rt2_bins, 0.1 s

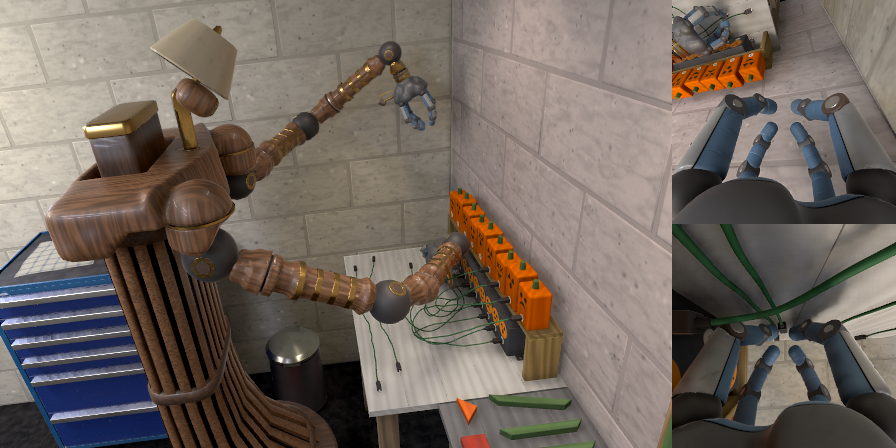R 739 290 34, -6 74 -67, -71 44 55, 28, tips 0 -25 178, 23 0 177, 0 23 177, -23 0 177. L 772 535 498, 42 -11 -90, -45 84 -31, 34, tips 0 27 179, 27 0 178, 0 -27 179, -27 0 179. Base. Camera 364 -1204 986, 2 90 -44, 99 -7 -10

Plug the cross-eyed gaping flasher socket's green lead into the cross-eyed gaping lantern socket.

0 128 127 126 128 128 128 218 128 126 129 131 128 129 128 130 129 125 128 129 128 128 128 128 128 128 210 128 128 128 128 128 128 128 128 128 128 128 128 128 128 128
